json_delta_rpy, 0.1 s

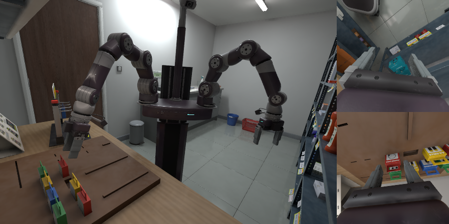R 457 -447 109, 24 -25 -94, 72 70 0, 59. L 322 433 115, 0 0 -100, 0 100 0, 94. Base. Camera 989 -123 438, -96 7 -28, 5 100 7

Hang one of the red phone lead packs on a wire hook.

{"right": {"position": {"x": 1.0, "y": -0.7, "z": -1.8}}}
